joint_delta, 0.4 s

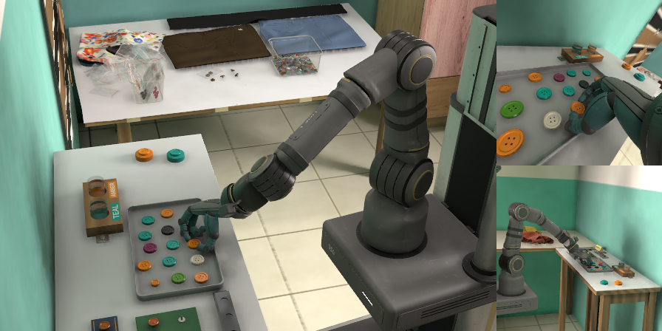R joints -22 1 -11 124 -59 37 130, 498 -1 2, 42 18 -89, 39 -92 0, 13, tips 15 20 91, 15 55 91, 5 37 63. Torso joints 332. Base. Camera 758 931 847, -30 -76 -57, -93 37 0

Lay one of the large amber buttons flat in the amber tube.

R501494500493511507483495t500504498i501496499m500500498
